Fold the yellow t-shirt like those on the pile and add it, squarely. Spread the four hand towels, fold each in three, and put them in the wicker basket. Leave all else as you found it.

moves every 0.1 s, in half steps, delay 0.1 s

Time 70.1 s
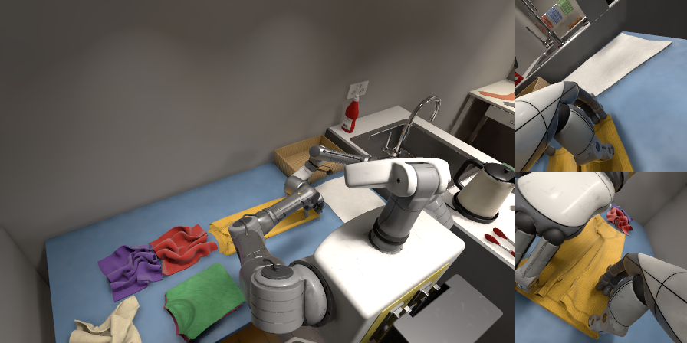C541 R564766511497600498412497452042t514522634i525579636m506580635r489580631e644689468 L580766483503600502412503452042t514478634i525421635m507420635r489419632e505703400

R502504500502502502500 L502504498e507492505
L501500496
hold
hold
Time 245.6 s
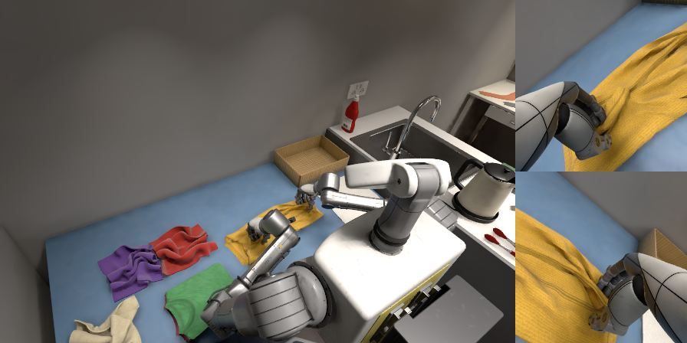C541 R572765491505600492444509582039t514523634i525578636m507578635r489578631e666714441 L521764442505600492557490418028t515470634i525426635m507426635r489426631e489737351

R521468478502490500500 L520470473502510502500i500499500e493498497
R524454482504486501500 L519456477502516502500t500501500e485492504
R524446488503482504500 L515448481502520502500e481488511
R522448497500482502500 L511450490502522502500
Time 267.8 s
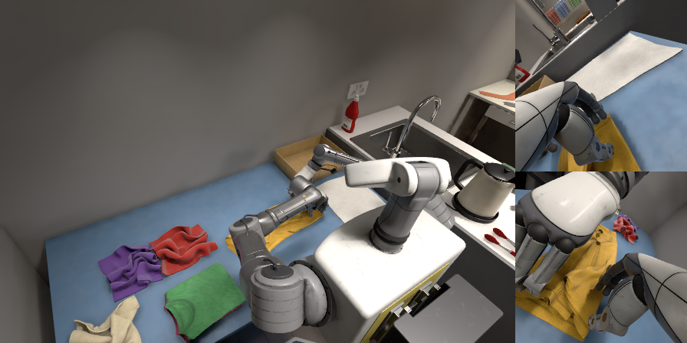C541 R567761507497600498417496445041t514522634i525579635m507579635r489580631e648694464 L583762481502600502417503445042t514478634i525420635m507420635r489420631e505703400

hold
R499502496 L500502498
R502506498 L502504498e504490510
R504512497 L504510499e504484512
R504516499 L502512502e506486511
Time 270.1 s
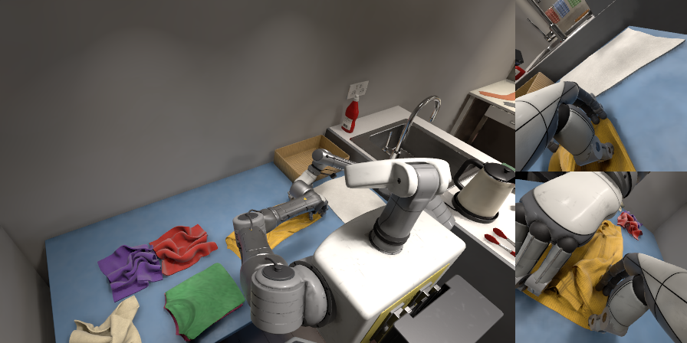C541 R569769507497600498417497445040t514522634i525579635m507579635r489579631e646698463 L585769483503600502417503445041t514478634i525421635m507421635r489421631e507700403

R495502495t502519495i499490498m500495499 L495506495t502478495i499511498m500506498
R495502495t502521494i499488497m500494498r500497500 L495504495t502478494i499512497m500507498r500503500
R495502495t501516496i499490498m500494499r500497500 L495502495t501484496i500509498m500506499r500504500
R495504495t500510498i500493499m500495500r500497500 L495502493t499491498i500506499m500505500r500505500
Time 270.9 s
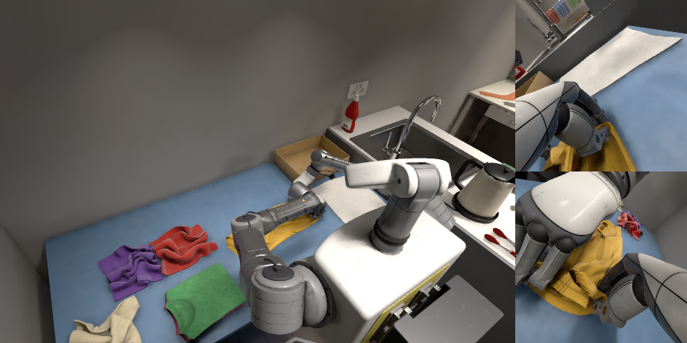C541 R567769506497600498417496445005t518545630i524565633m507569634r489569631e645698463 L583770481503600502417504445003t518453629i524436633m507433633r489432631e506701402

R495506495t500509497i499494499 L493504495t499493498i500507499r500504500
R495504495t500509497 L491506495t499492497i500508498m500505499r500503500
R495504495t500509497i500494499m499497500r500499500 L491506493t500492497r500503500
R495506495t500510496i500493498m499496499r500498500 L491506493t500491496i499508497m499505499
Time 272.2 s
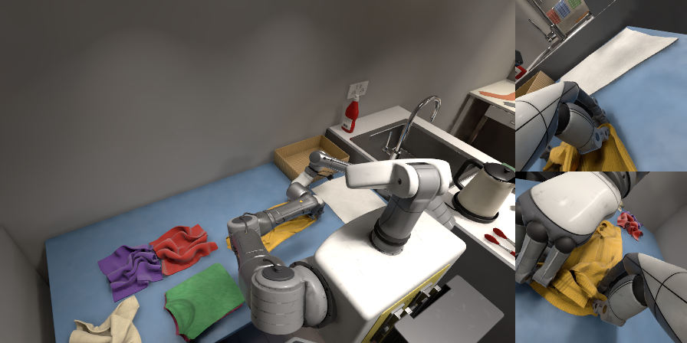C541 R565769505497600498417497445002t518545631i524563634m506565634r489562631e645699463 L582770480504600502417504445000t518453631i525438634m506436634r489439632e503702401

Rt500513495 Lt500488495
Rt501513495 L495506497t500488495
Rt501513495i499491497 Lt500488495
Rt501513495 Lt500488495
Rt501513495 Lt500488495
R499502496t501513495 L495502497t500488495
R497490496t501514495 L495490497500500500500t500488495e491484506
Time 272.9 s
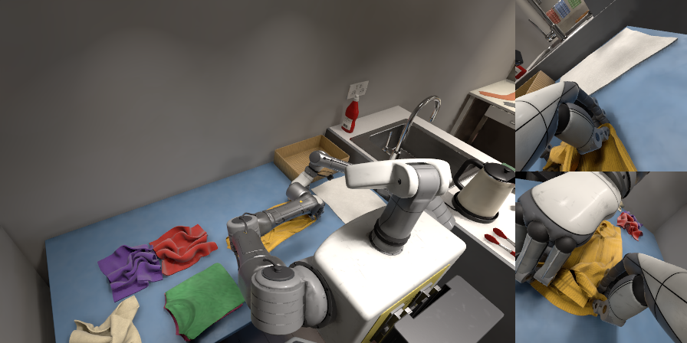C541 R565769505497600498417497445002t518545631i525562634m507564634r489561631e645699463 L581770480504600502417504445000t518453631i525438634m506436634r489440632e503702401

R497472494502498498500t501514495r500499500 L495474495t500488495i498510496e480470513
R493454493503498495500t501514495m500495498 L493458493502498498500t500488495m500505498r500501500e471470511
R490444489t501514495i498490497m500494498 L492448489503498495500t500488495
R488442488503500495500t501514494r500499500 L490446485t500488495
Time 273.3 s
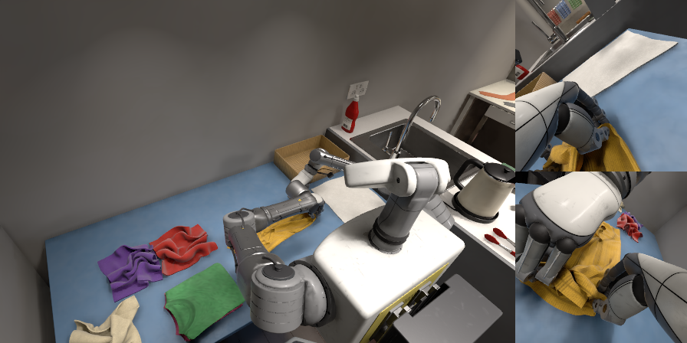C541 R564765504499600499417499444002t518546632i525563634m507565635r489561631e646697464 L580765480504600502417505444000t518453631i524437634m506438634r489440632e498698402

R486444486503500495500t501514494i499489496 L488448486502500498500t500488495
R481448485503498495500t501515494m499494498r500499500 L485452484501500496500t500488495
R479450483501498496500t501515494 L481454481501498496500t500488495
R472452478501498496500t501515494 L478456477503498495500t500488495
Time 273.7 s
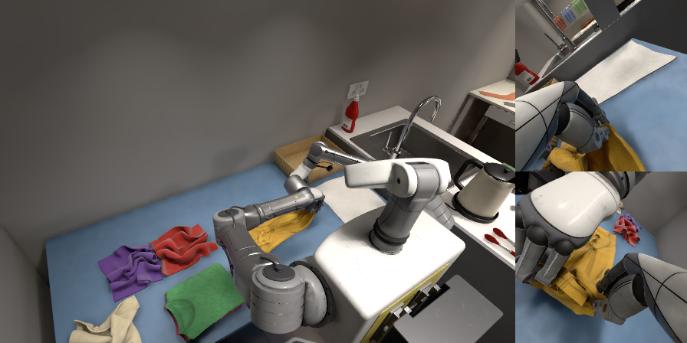C541 R562753502502600502417503444002t518546632i525563635m507564635r489560631e648692465 L578755477507600505418508444000t518453631i524437634m507438634r489441632e490695401

R468454475503496495500t501515493i498489496r500499500 L476458475503498495500t500488495
R467458473503496495500t501515493m500493497 L473462472501498496500t500488495
R465460473t501515493 L471464472502496498500t500488495
R465464471501498496500t501515493 L471466470502496498500t500488495e464506475
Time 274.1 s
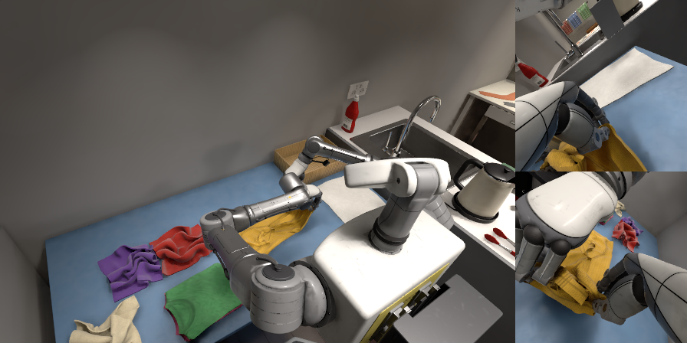C541 R556744498505600504419507442002t518545632i525563635m506564635r489559631e646689468 L573746473510599507419512443000t518453631i524437634m507438634r489441632e481694398

R462466467503496495500t501515494 L469468468502498498500t500488495e465508473
R460470466503496495500t501516494 L466472467501498496500t500488495e463504473
R458474466504496497500t501516494 L464478467501496496500t500488495
R456476466504496497500t501516494 L466480467501496496500t500488495
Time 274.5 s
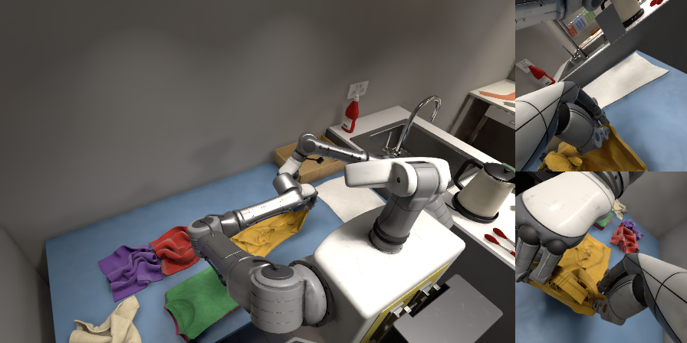C541 R548737492508599506420510440002t518545632i525562635m506563635r489559631e641687470 L567739467511599509421515441000t518453631i524437634m507438634r489441632e473696392

R456480466501496496500t501516493 L466482465502498498500t500488495
R456482464501496496500t501516493i498488496 L464484463502498498500t500488495
R456486464504496497500t501516493 L462486463502496498500t500488495
R456490464504496497500t501516494 L462492463502496498500t500488495
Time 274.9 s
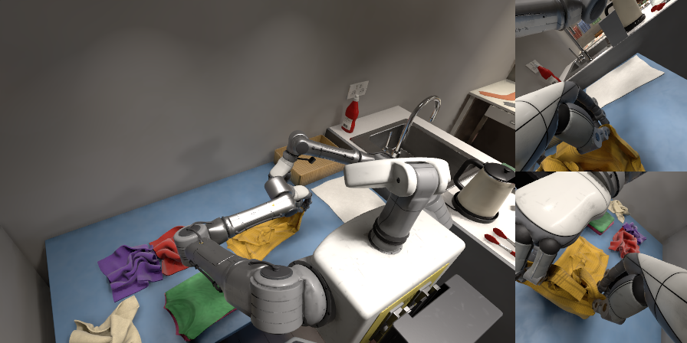C541 R538733484511599508423514438001t518545632i524563635m506564635r489559631e631686472 L558735459514598511423518439000t518453631i524437634m507438634r489441632e463697382

R456494462503496495500t501516494 L462496463502496498500t500488495
R454498463503496495500t501516493r500499500 L462500463501496496500t500488495
R454502463504496497500t501517493m500493498 L462502463501496496500t500488495
R454504463504496497500t501517493 L464504461502496498500t500488495
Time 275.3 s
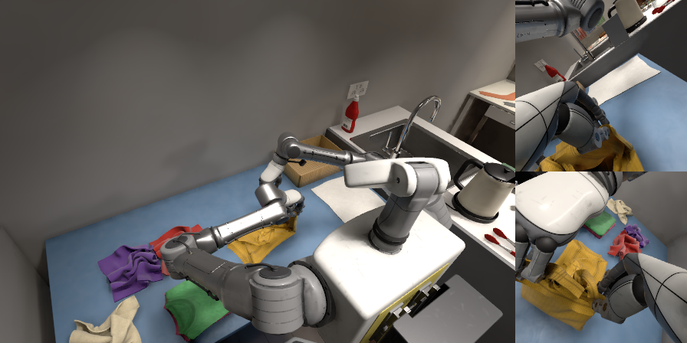C541 R528732477514598511425518436002t518545633i524562635m506564635r489558631e622687472 L550734452516598513425521437000t518453631i524437634m507438634r489441632e456700372

R456506462504496497500t501517493 L464504463504496497500t500488495
R456508464504496497500t501517493i499487496m500493497 L464508465504496497500t500488495
R458512464504496497500t501517493 L464514465502498498500t500488495
R458518466506496497500t501518493r500499500 L466518465502498498500t500488495
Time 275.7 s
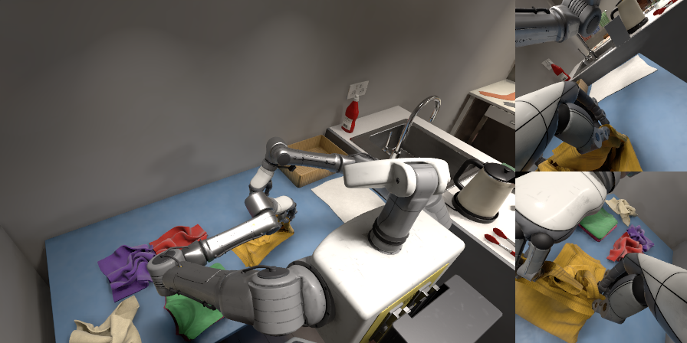C541 R520734471516598513427520435001t518545633i525562635m507563636r489558631e614688471 L544736446517597516428524435000t518453631i524437634m507438634r489441632e451702364

R461524468506496497500t502518493m499492497 L468522467503496495500t500488495
R463528469504496497500t502519492 L469526468503496495500t500488495
R465530471503496495500t502519492i497487495r500499500 L471528470t500488495
R465534471505496495500t502519492 L473534472502498498500t500488495
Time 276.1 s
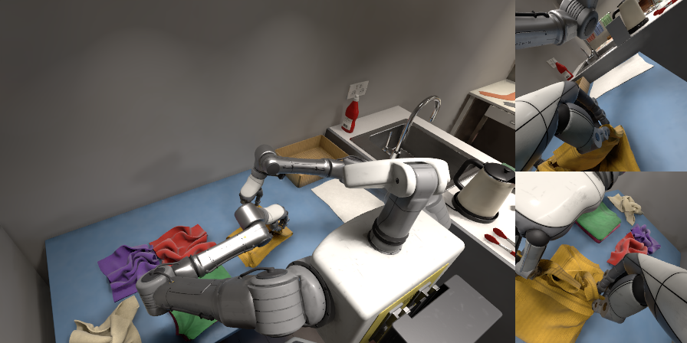C541 R512739464518597517429524434001t518545633i526562636m506563636r489557631e605690469 L536740439519596519430527434000t518453631i524437634m507438634r489441632e447704352

R470540474506498497500t502519492 L476536473503496495500t500488495
R474544478506498497500t502519492 L478540477503496495500t500488495
R481544481506498497500t502519492 L483542480504498497500t500488495
R486548486506498497500t502519492 L488546486504500497500t500488495
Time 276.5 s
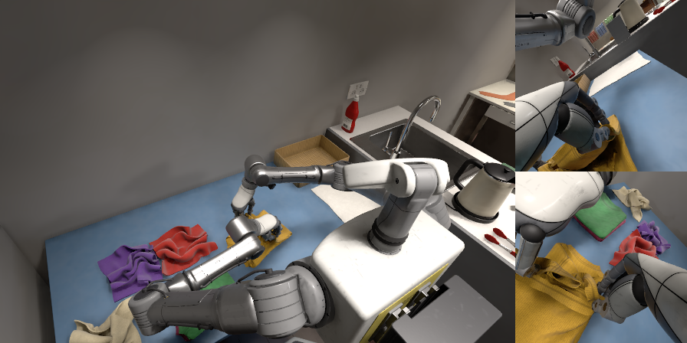C541 R505747459521596520432529433001t518545633i525562636m506563636r489556631e596693465 L531748434522595521432530433000t518453631i524437634m507438634r489441632e446707341

R488550490504498497500t502519492 L492546489504498497500t500488495
R493542493504498497500t502519492 L495538493504498497500t500488495
R497530494t502519492 L497528494t500488495
R499516496502500500500t502519492 L501514496t500488495
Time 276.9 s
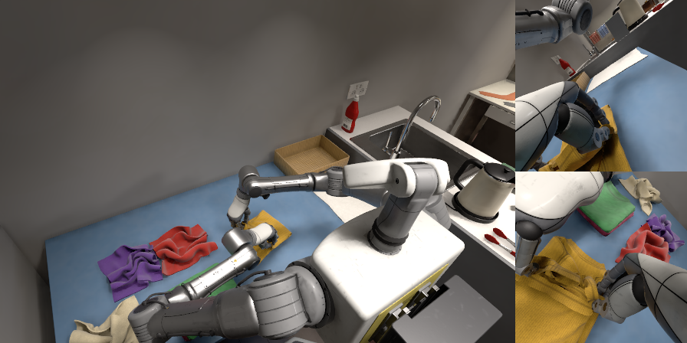C541 R502757457524594523433533433001t518545633i525562636m506563636r489556631e592697461 L528757432523594524433533433000t518453631i524437634m507438634r489441632e447711335

Rt502519492 Lt500488495
Rt502519492 Lt500488495
Rt502519492 Lt500488495
Rt502519492 L502500498t500488495
R499498496t502519492 L497500496502500498500t500488495
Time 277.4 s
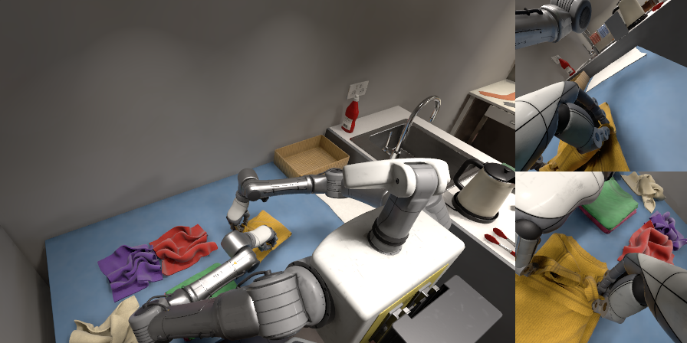C541 R502760457524594524434534433001t518545633i525562636m506563636r489556631e591698461 L528759432523594524433533433000t518453631i524437634m507438634r489441632e447712334

R497498494t502519492 L491500493t500488495
R494498491502502502500t502519492 L486498490t500488495
R494496491t502519492 L486498490500502500500t500488495
R499498492t502519492 L493500493t500488495
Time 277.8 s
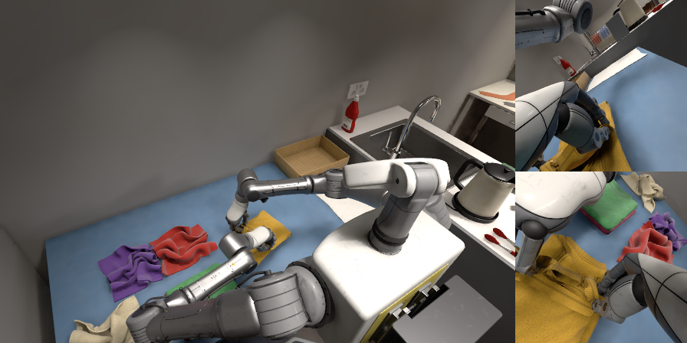C541 R500760456524594524433534434001t518545633i525562636m506563636r489556631e590698460 L526759430524594525434535434000t518453631i524437634m507438634r489441632e445709332

Rt502519492 L499500496498500500500t500488495
R504498499498500502500t501513495i499490496m500494497r500501500 L502500500496500503500t500488495
R504498501494500503500t500502499i500496499m501497499r500505500 L502498502495500505500t500488496
R504498501495500505500t499493501i500503500m501502500r500509500 L504498501495500505500t500493498i500508498m500503499r500499500
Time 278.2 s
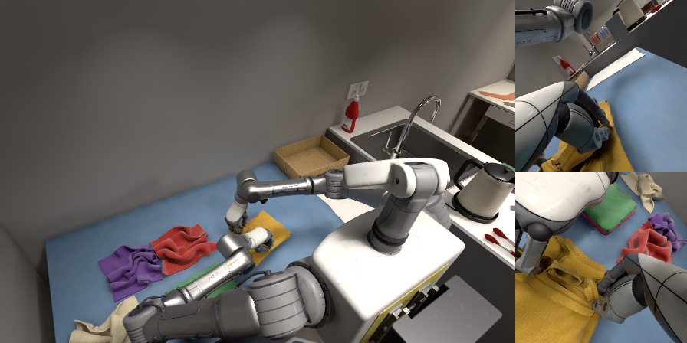C541 R500759455523594523432533434001t518544633i525561635m506563636r489556631e591698460 L525760430524594523433533434000t518453631i524437634m507438634r489441632e445709333

R504500501495500507500t499494501i500501500m500500499r500506500 L506498501495500507500t498504502i500501500m500499501r500495500
R504500501493500507500t498491501i500505500m500504499r500506500 L506498501493500507500t497514503i501495501m500494501r500491500
R506498501491500507500t499495501i500501500m500501500r500501500 L504496501493500507500t498511503i500497501m500497501r500495500
R507498503491500509500t499495500i500504500m500504500r500504500 L504496501491500509500t498511502i501494501m500495501r500494500
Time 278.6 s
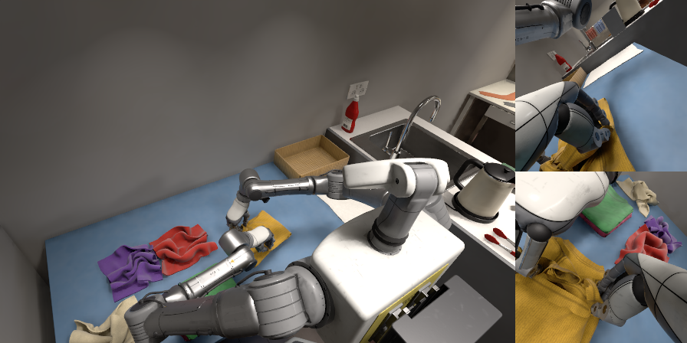C541 R500760455520596519431528433009t516538634i525563635m506564635r489564631e593699460 L525760430520596519432528432004t517457633i524437635m507436635r489436632e445708335

R504498501491500509500t500499500i500501500m500501500r500502500 L506498501491500509500t499503500i500499500m500499500r500499500
R507500503491500509500t500497500i500505500m500504500r500505500 L507498503491500509500t499504500i500496500m500497500r500496500
R507500503491500509500t500499500i500501500m500501500r500501500 L507500503489500510500t500499500i499500500m500501500r500500499
R507500503490500512500t499496500i500504500m500504500r500504500 L507500505488500512500t500503500i500497500m500497500r500497500
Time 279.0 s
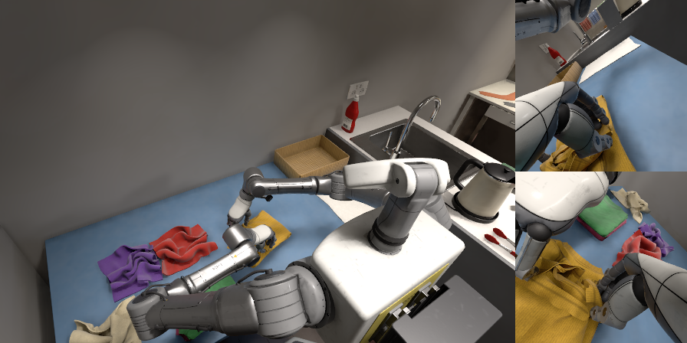C541 R501760456513598513430519431017t516534634i525567635m507567635r489568631e597701461 L525760431514598513430519431018t516467634i525433635m507432635r489432632e445707340

R507502503486500514500t500499500i500501500m500501500r500501500 L509500505486500514500t500501500i500499500m500499500r500499500
R509502507484500517500t499496500i500504500m500504500r500504500 L509500505486500516500t499505500i500495500m500495500r500496500
R509502507484500517500t500499500i500501500m500501500r500501500 L509500505484500517500t500501500i500499500m500499500r500499500
R509502505484500515500t499496500i500504500m500504500r500504500 L507502505484500517500t499503500i500497500m500497500r500497500
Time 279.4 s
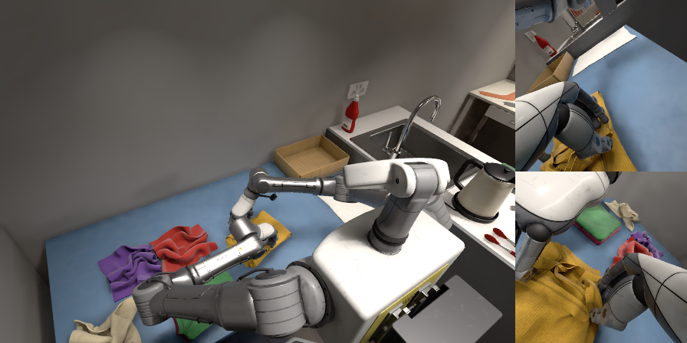C541 R501760457503600504429505430023t515531634i525570635m507570635r489571631e602704460 L526760431504600504429506430023t515469635i525430636m507430636r489429631e446705348

R504500501486500514500t500499500i500501500m500501500r500501500e514506500 L507500505486500514500t500500499i501500500m500499500r500499500
R502500498490500512500t499496500i500504500m500504500r500504500 L502498500490500512500t499504500i500496500m500496500r500496500
R497498494493500507500t500499500i500501500m500501500r500501500 L499498494493502507500t500501500i500499500m500499500r500499500
R492498487493500505500t499496500i500504500m500504500r500504500 L490498487495500507500t499504500i500496500m500497500r500497500
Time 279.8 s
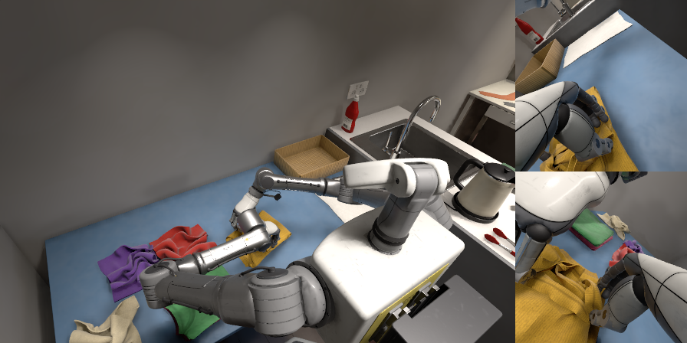C541 R502761457493600494429491430028t515528634i525573635m507573635r489574631e606706460 L527761432494600494429491430028t515471634i525427636m507427636r489427631e448702357

R485498482495500507500t500499500i500501500m500501500r500501500 L483498480495500507500t500501500i500499500m500499500r500499500
R478498477495500507500t499496500i500504500m500504500r500504500 L478498475495500505500t499504500i500496500m500496500r500496500
R476498473495500505500t500499500i500501500m500501500r500501500 L476498473495500505500t500501500i500499500m500499500r500499500
R476498473t499496500i500504500m500504500r500503500 L474498474t499504500i500496500m500496500r500496500
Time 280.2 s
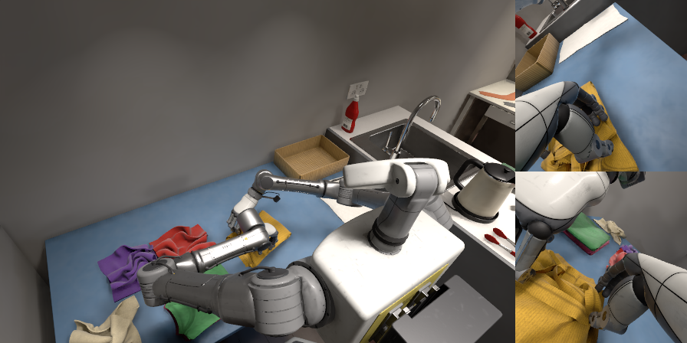C541 R499761454489599490430485431034t514525634i525576635m507576635r489577631e604708458 L523761428490599490430486430034t514474634i525424636m507424636r489424631e446700357

R478498473t500499500i500501500m500501500r500501500 L476498473498500502500t500501500i500499500m500499500r500499500
R478496473500500502500 L478498475t500501500i500499500r500499500
R478496475 L480498477
R487498484 L488498486
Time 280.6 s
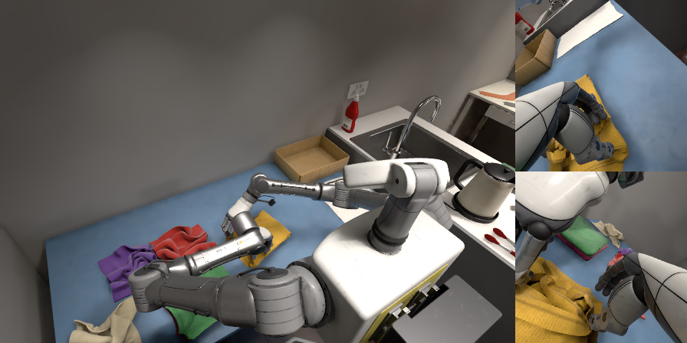C541 R493761448488599488430483431039t514523634i525579635m507579635r489579632e599709456 L517761423488599488430483431039t514477634i525422636m507422636r489421631e442697350

hold
R502498500
hold
hold
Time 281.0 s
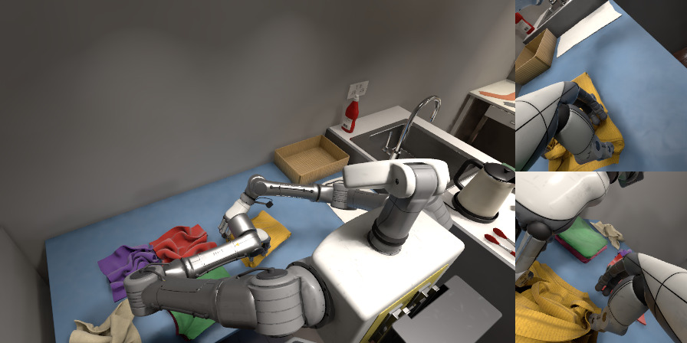C541 R491761446487599488430483431039t514523634i525578635m507578635r489579632e599709455 L516761421488599488430483431039t514477634i525422636m507422636r489421631e442697350

hold
hold
R504498499
hold
hold
